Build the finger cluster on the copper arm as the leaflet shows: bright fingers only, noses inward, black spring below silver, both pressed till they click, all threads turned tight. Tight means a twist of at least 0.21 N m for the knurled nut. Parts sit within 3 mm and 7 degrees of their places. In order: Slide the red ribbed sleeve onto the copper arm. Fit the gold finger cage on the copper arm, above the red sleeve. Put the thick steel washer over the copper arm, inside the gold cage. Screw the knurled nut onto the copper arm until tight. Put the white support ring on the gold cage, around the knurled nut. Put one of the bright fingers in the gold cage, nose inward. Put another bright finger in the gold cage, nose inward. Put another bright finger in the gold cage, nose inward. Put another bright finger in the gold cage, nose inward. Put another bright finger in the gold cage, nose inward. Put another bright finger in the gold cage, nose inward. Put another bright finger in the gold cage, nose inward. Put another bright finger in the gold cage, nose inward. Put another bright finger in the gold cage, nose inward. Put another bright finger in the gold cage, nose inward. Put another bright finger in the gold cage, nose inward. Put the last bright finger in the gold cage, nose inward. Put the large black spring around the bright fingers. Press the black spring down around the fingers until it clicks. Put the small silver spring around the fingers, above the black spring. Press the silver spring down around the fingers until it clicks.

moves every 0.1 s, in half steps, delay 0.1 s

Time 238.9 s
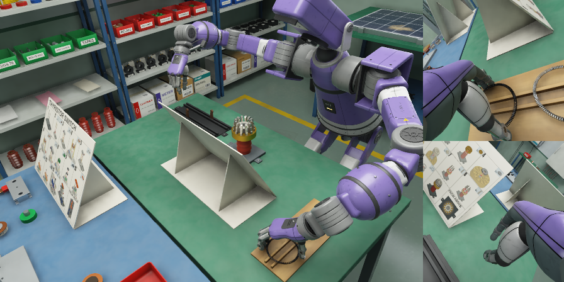C535 R459646554500600500458500409011t515529624i515566626m507544574r490540566e517623625 L536691390500600500587500450088t515505624i521402625m504400625r488400622e616629414

Lm500501500r500505500
Lt500491501i500505500m500501500r500505500
Lt500481502i500512501m500503500
Lt500476501i500514501m500506500
Lm500507500r500503500
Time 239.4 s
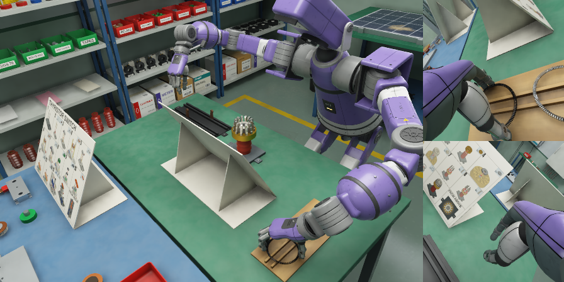C535 R459646554500600500458500409011t515529624i515566626m507544574r490540566e517623625 L536691390500600500587500450085t515503625i521404625m504402625r488406622e616629414

Li499512501m500508500
Lr500504500
L502496504500502500500
L516476524
L534454549e565462490
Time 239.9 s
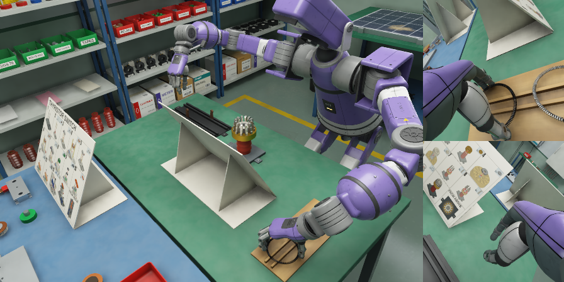C535 R459646554500600500458500409011t515529624i515566626m507544574r490540566e517623625 L536691391500600500586500450084t515502625i521404625m504402625r487407621e616629413

L551448574500502500500
L561456589500506500500
L564462598502506501500
L558464601503506499500
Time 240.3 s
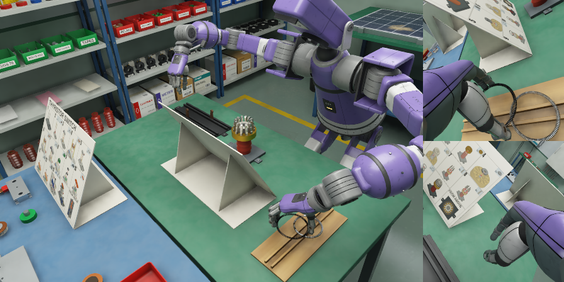C535 R459646554500600500458500409011t515529624i515566626m507544574r490540566e517622625 L546681406500600499585500448084t515502625i521404625m504402625r487407621e634621412

L545462610503506499500e559480510
L527458613503506499500
L506456616501508498500
L487456614501508498500
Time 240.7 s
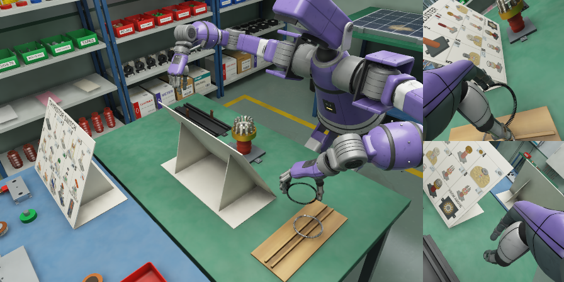C535 R459646554500600500458500409011t515529624i515566626m507544574r490540566e517623625 L556672429499600499583500444084t515502625i521404625m504402625r487407621e648618415

L466458608503508499500
L451456606503508499500e424466491
L443456604502506501500e411454497
L443458604500506500500t499479501m501507501r501504500
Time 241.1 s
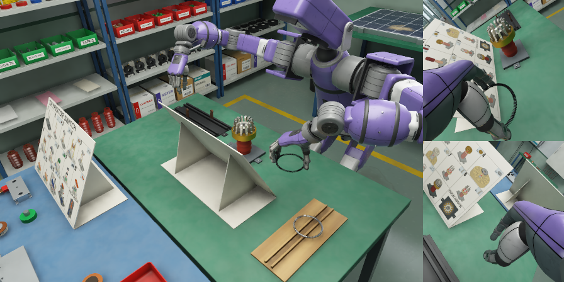C535 R459646554500600500458500409011t515529624i515566626m507544574r490540566e517623625 L549663453500600500579500439084t515502625i521404625m504402625r487407621e637612413

L445460602500508500500
L441458600502508501500e398456522
L441458604502506501500e395450534
L442460603502504501500e398456543
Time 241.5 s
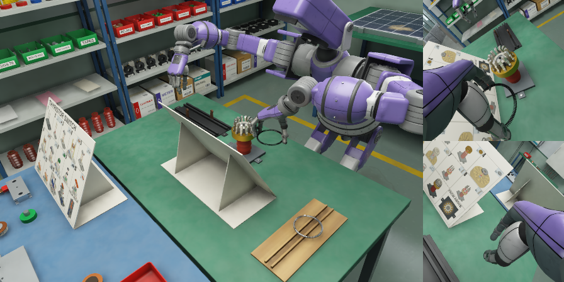C535 R459646554500600500458500409011t515529624i515566626m507544574r490540566e517623625 L535652479501600500576499435084t515502625i521404625m504402625r488407621e608599418

L443466601502506501500e403462551
L445476598
L453504581
L465528561501502503500
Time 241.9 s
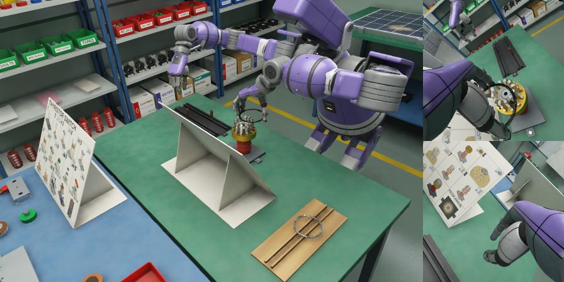C535 R459646554500600500458500409011t515529624i515566626m507544574r490540566e517623625 L524646499501600500574499432084t515502625i521404625m504402625r488407621e592593428

L482542533
L495542509e485514505
L501528498500500500500e496508500
L501510498
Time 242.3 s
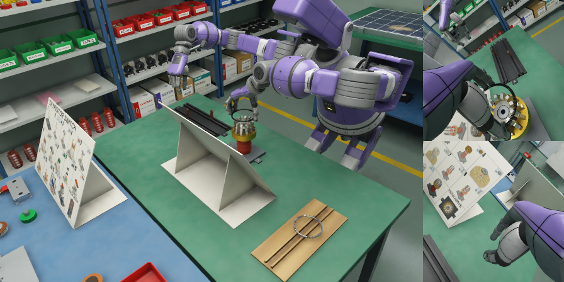C535 R459646554500600500458500409011t515529624i515566626m507544574r490540566e517623625 L519654507500600500573500432084t515502625i521404625m504402625r488407621e583595433

hold
hold
L499504497
L499510497
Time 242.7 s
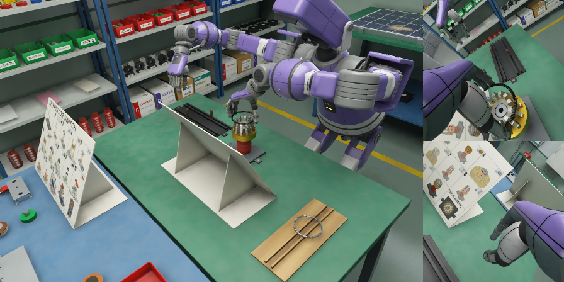C535 R459646554500600500458500409011t515529624i515566626m507544574r490540566e517623625 L519655507500600500573500432084t515502625i521404625m504402625r488407621e583595433

L500516500
L500520500
L500518500
L500516500
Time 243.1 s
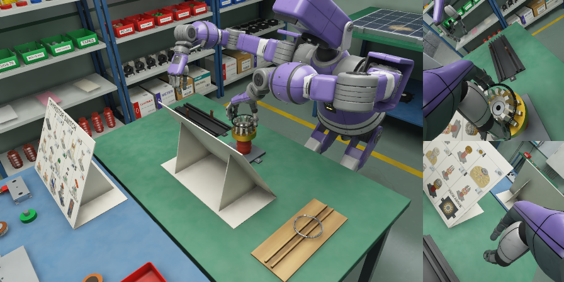C535 R459646554500600500458500409011t515529624i515566626m507544574r490540566e517623625 L519659507500600500573500432084t515502625i521404625m504402625r488407621e582597432

L500514500
L500512500
L500516500e500498500
L500520500
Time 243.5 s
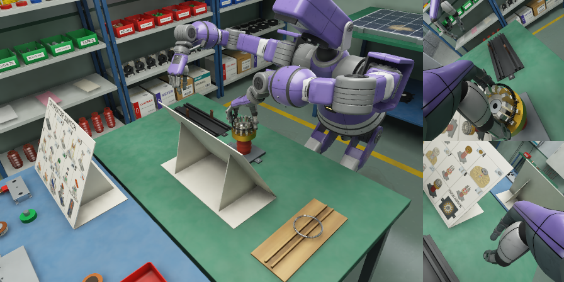C535 R459646554500600500458500409011t515529624i515566626m507544574r490540566e517623625 L519662507500600500573500432084t515502625i521404625m504402625r488407621e581598432

L500514500
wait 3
L500502500t500490501i499506501m500503500r500502500
Lt501500500i500501500m500501500r500501500
L502500501t500501500i500499500m500499500r500499500
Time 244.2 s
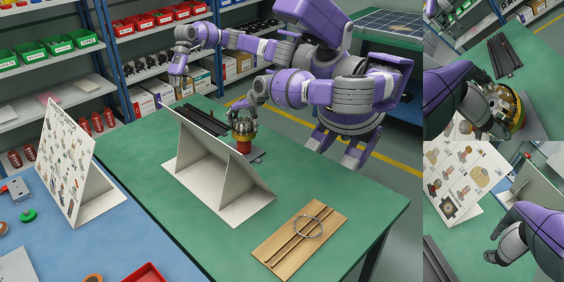C535 R459646554500600500458500409011t515529624i515566626m507544574r490540566e517623625 L519664507500600500573500432085t515503624i521404625m504402625r488407621e581599433

L502494501t500501500i500498500m500498500r500498500
L502480501t500501500i500498500m500497500r500497500
L501470498t500502500i500497500m500497500r500497500
L501478498i500497500m500498500r500496500
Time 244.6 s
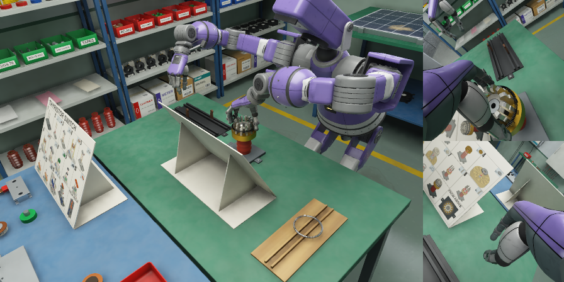C535 R459646554500600500458500409011t515529624i515566626m507544574r490540566e517623625 L519661507500600500573500432090t515505624i521401625m504400625r487404621e581598433

Lt500502500r500494500
hold
Lt500501500
Lt500497500i500504500m500502500r500504500
Lt500495500i500506500m500508500r500506500
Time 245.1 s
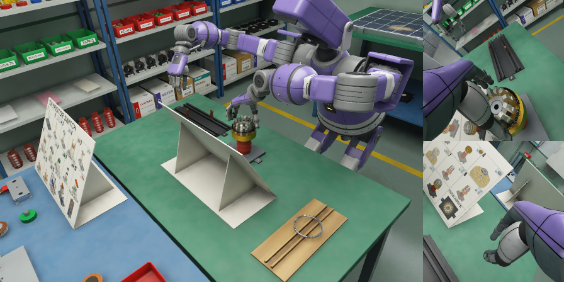C535 R459646554500600500458500409011t515529624i515566626m507544574r490540566e517623625 L519659507500600500573500432094t515508624i521398625m504398625r487398621e582597432

Lt500495500m500510500
Lt500495500i500505500m500505500r500506500
Lt500495500i500504500m500503500
Lt500490501i500506501m500502500
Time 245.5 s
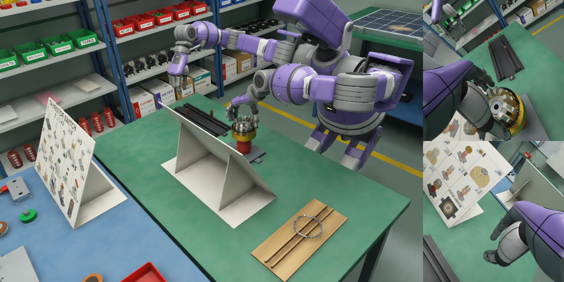C535 R459646554500600500458500409011t515529624i515566626m507544574r490540566e517623625 L519660507500600500573500432081t515502624i521405625m504407625r487405621e582597432

Lt500498500i500502500
Lt500493500i500504500m500502500
Lt500503500i500499500m500500499
L500506500t500502500m500499500
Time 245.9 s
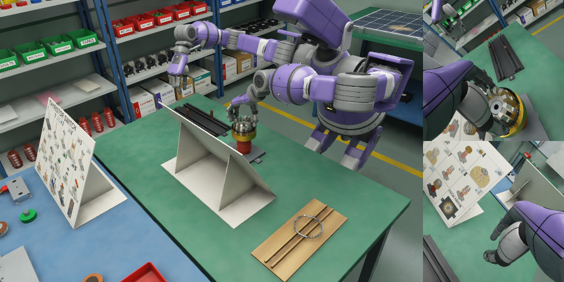C535 R459646554500600500458500409011t515529624i515566626m507544574r490540566e517623625 L519660507500600500573500432069t515494625i521411626m504409625r487408621e582597432

L500514500i500498500m500499500
L500520500
L501520498
L502522497500498500500t500497500i500501500m500501501
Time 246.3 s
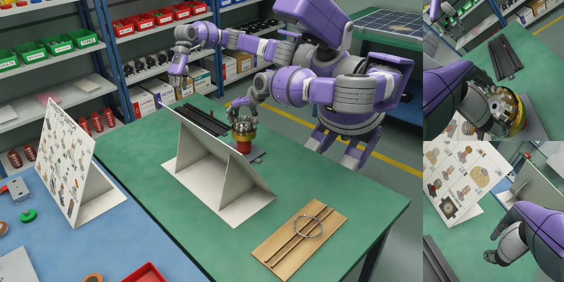C535 R459646554500600500458500409011t515529624i515566626m507544574r490540566e517623625 L519662507499600500573501432074t515498625i521409626m504409624r487408621e581598432

L502526497t500492500i500504500m500502501
L502526497t501488500i500505500m500503501
Lt500490501r500506500
L501514498t500492500m499504501r500508500
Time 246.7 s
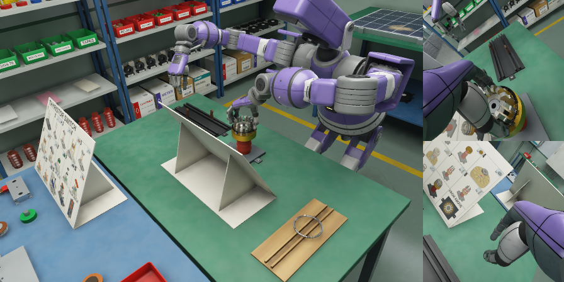C535 R459646554500600500458500409011t515529624i515566626m507544574r490540566e517623625 L519662507498600501574502432073t515497624i521410625m505408624r487408621e582599432

L501504498t500494500i500502500
L498504499t500496500e497494505
Lm500505501r500503500
L501504498m500504501r500501500
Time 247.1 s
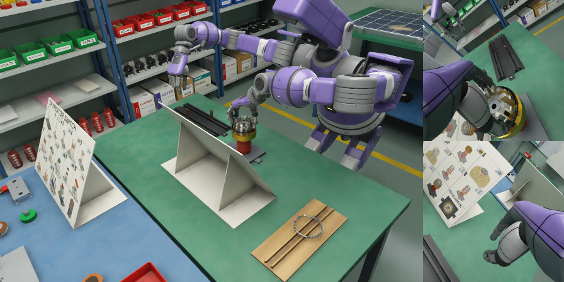C535 R459646554500600500458500409011t515529624i515566626m507544574r490540566e517623625 L519662507499600501573501432069t515495624i521412625m504409624r487415621e582598432

hold
Lt500499500m500503500
L501502498m500501500
L499498497t500501500i500499500m500499500r500499500
Lt500502500i500498500m500498500
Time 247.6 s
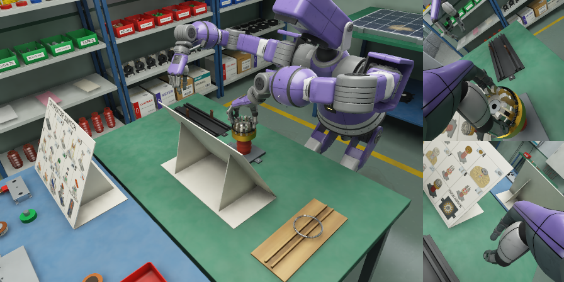C535 R459646554500600500458500409011t515529624i515566626m507544574r490540566e517623625 L519661507499600500574501432069t515495624i522411625m504409625r487415621e582598432

L500502500t500503500i500498500m500497500r500498500
L500506500t500504500i500497500m500497500r500497500
L500512500t500507500i500494500m500494500r500492500
L500516500t500511500i500489500m500486500r500487500
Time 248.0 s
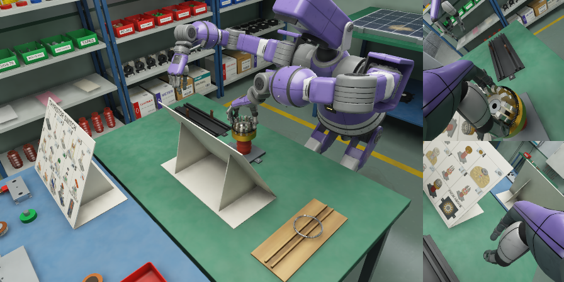C535 R459646554500600500458500409011t515529624i515566626m507544574r490540566e517623625 L519662507499600500574501432074t515498624i522409625m504408624r487412621e582598432

L501518498t500511499m500483501
L500518500i499495500m499481501r500491500
L499518502t501501500m499480501
L499518502m499480500
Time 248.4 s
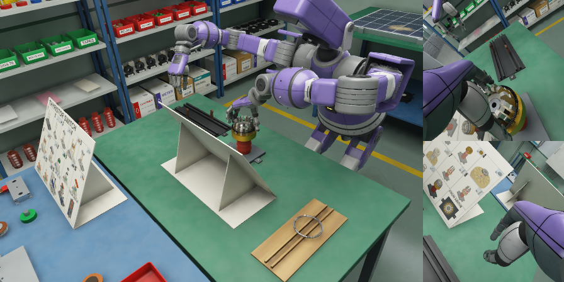C535 R459646553500600500458500409011t515529624i515566626m507544574r490540566e517623625 L519662507497600501574503433092t515510624i521398625m505406624r487398622e582598432

Lm499478500
Lt500499500m500503500
Lm500510501
L503498499m500511501
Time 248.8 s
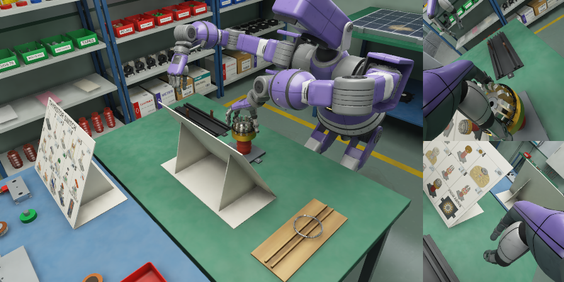C535 R459646554500600500458500409011t515529624i515566626m507544574r490540566e517623625 L519664507500600500574500432096t515508624i521398626m504392625r487398622e581599432

hold
Lm500502500
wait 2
Lt500495500i500503500m500505500r500505500
hold
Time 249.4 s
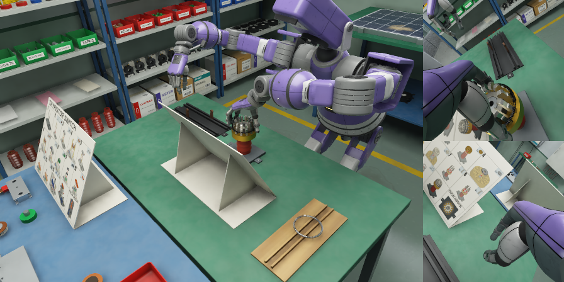C535 R459646554500600500458500409011t515529624i515566626m507544574r490540566e517623625 L520664507500600500574500432095t515508624i521398626m504398625r487398622e581599432

Li500504499m500505500
Lt500497501i500500501m500501500r500503500
L501498498t500492501i500503501m500502500
L501496498t500490502r500502500
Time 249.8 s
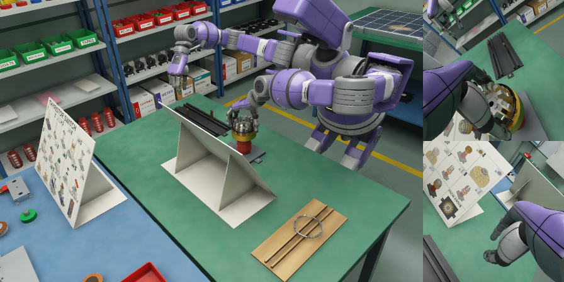C535 R459646554500600500458500409011t515529624i515566626m507544574r490540566e517623625 L519664507500600500574500432088t515503624i521400626m504400625r487403622e581599432

L500496500t500486501i500509501m500505500
L500496500t500477501i500512502m500509501
Lt500470500i499515502m500510501
Li499515502
Lt500469500
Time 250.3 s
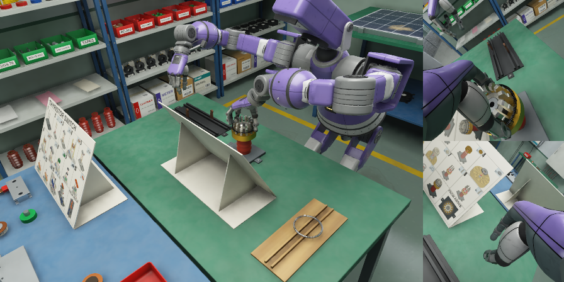C535 R459646554500600500458500409011t515529624i515566626m507544574r490540566e517623625 L519664507500600500574500432083t516501625i521403627m504402626r487405622e581599432

L501498498t500467499i499516502m501510500
Lt500466499i499517502m501511500
L500496500t500464498i499518502
L500492500i499519502m501512500
Lt500463498i499519502
L501496498i499519501
L501500498
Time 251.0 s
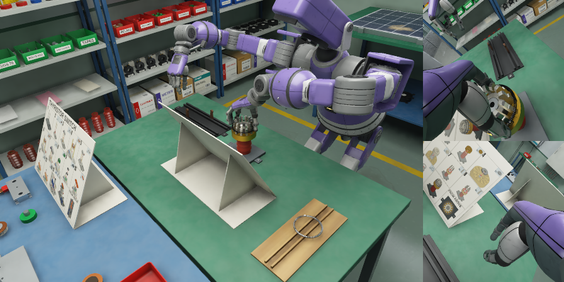C535 R459646554500600500458500409011t515529624i515566626m507544574r490540566e517623625 L519663507500600500574500433083t516500625i521403627m504402626r487405622e581599432

L500502500t500462497
L500502500i499520502m501513500
Lt500464497i499519502
Lt500466498i499518502m501512500
Lt499469499i499518502r501506501
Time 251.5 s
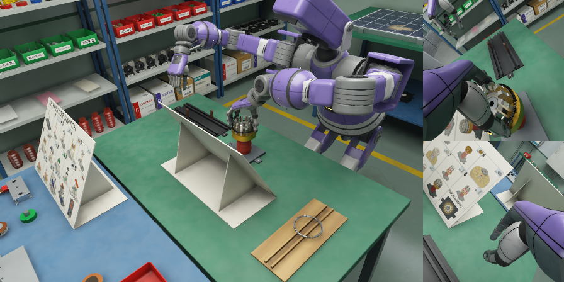C535 R459646554500600500458500409011t515529624i515566626m507544574r490540566e517623625 L520664507500600500574500433083t516499625i521402626m504401626r487405622e581599432

Lt499470499i499517502
Lt499485500i499508501m500506500r500502500
L500502500t500499500i500499500m500499500r500499500
Lt500501500r500497500
L500498500i500498500m500498500r500497500
L500490500t500501501i500499500m500498501r500497500
L500476500t500501500i500498499m500497500r500497500
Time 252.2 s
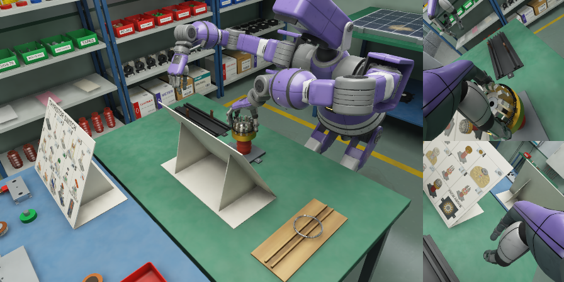C535 R459646554500600500458500409011t515529624i515566626m507544574r490540566e517623625 L520663507500600500574500432088t516502625i521400626m504399626r487403622e581599432

L500476500t500501500i500499500m500498500
L500488500t500504499r500494500
Lt499506499i500497499
L500500500
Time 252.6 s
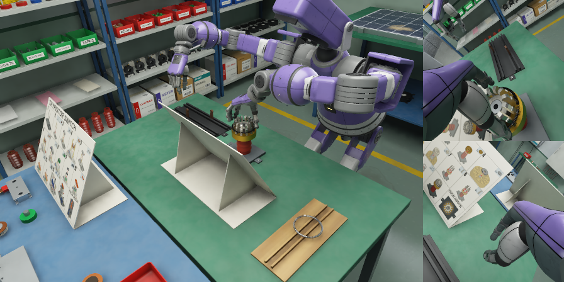C535 R459646554500600500458500409011t515529624i515566626m507544574r490540566e517623625 L520660507500600500574500432091t516504625i521400626m504397626r487399622e582597432

Lt499503499i500498499
hold
Lt500501500
L497502501t500501500
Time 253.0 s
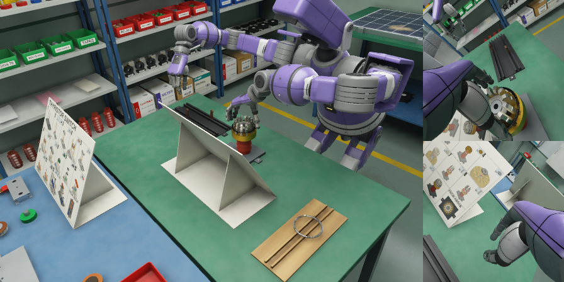C535 R459646554500600500458500409011t515529624i515566626m507544574r490540566e517623625 L520660507500600500574500432096t515509624i521397625m504397626r487396622e582597432

Le497494505
hold
hold
hold
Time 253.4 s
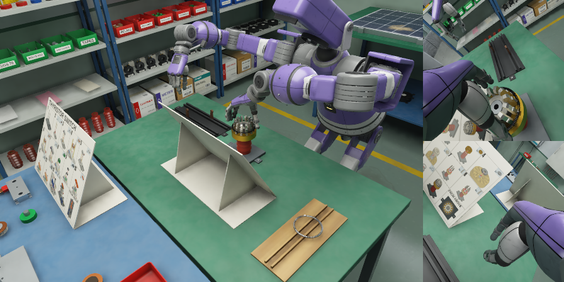C535 R459646554500600500458500409011t515529624i515566626m507544574r490540566e517622625 L519660507500600500574500432096t515510624i521397625m504397626r487396622e582597433

Lt500497501i500505501m500501500r500502500
Lt500492501i500507501m500507500r500508500
Lt500489500m500511499r500511500
Li500504500r500510500
Lt500498500i500504500m500504500r500504500
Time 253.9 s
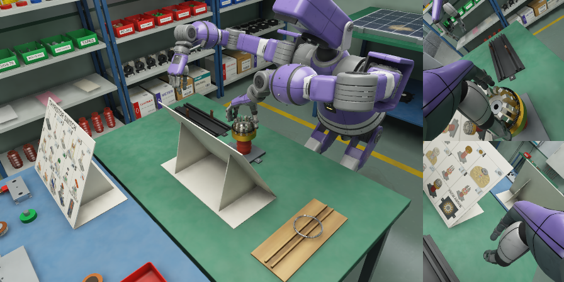C535 R459646554500600500458500409011t515529624i515566626m507544574r490540566e517622625 L519660507500600500574500432084t515502625i521403626m504403626r487403622e582597433

Lt500499500m500502500r500502500
Lt500497500i500499500
L500508500t500490500i500501500m500503500
L500514500t500499500i499500500m500501500
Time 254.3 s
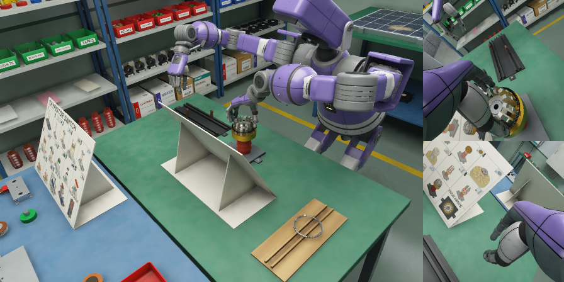C535 R459646554500600500458500409011t515529624i515566626m507544574r490540566e517622625 L519661507500600500574500432073t515495625i521406626m504408625r487408622e582597433

L503518499t500502500i500503500
L503520499t500505500
L504526498t500505500m500498501
L503532495t501506500m501498501
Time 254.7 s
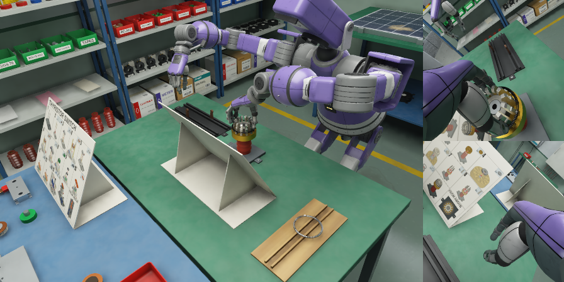C535 R459646554500600500458500409011t515529624i515566626m507544574r490540566e517622625 L519662508499600500574501433070t514495625i521409626m503410625r487408622e581597433

L504534493m501497501
L504532493t501506500
L503522495t501507500m501496501
L503512495m501496501
L502510497t502509499m501496501
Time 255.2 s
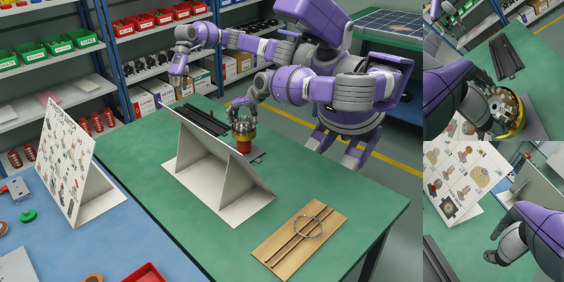C535 R459646554500600500458500409011t515529624i515566626m507544574r490540566e517622625 L519662507499600499574500433070t514494625i521409626m504410625r487408622e581597433

Lm500496502
L503510499t500497500i500501500m500500501
Lt500487501i499505500m500503500
Lt500480501i499509500m500505500
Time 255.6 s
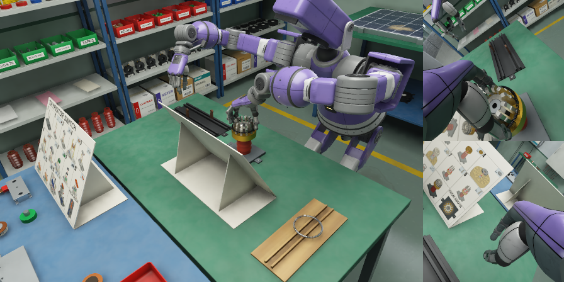C535 R459646554500600500458500409011t515529624i515566626m507544574r490540566e517623625 L519662507498600501574502433078t516502624i521409626m504409625r487408622e582598432

Lt500484500i499507500m500506500r500507500
Lt500491500r500508500
Lt500495500i500503500m500505501r500506500
L500504500t500498500i500501500m500502500r500498500
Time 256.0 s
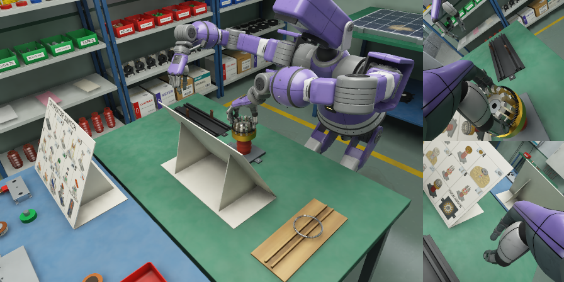C535 R459646554500600500458500409011t515529624i515566626m507544574r490540566e517622625 L519662507499600501574501432069t515494625i521411626m504409624r487414622e582598432

L500498500t500501500i500499500m500499500r500493500
Lm500498500r500492500
Lt500502500i500498500m500497500r500494500
L500506500t500503500i500497500m500497500r500496500
